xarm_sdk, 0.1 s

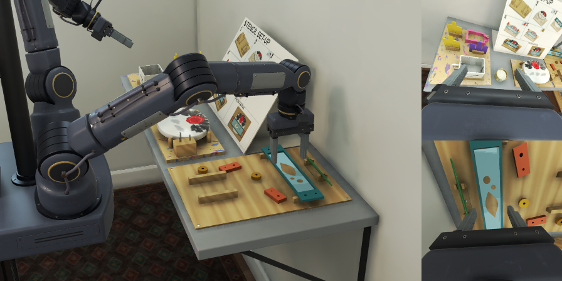R 625 -174 56, 0 0 -100, -100 0 0, 70. L 326 472 188, 78 -23 -58, -11 -96 24, 110. Base. Camera 42 -1453 838, 25 85 -47, 96 -29 -1
right.set_servo_cartesian([625.2, -173.6, 56.4, -179.9, 0.0, -90.0])
right.set_gripper_position(543)
left.set_servo_cartesian([326.4, 471.8, 187.9, 157.1, -51.3, 12.0])
left.set_gripper_position(850)
base.move(0.0, 0.0, 0.0)

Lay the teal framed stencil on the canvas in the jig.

right.set_servo_cartesian([624.9, -173.3, 52.6, -179.9, 0.0, -90.0])
left.set_servo_cartesian([326.4, 471.9, 187.9, 157.1, -51.3, 12.0])
base.move(0.2, 0.1, 0.0)
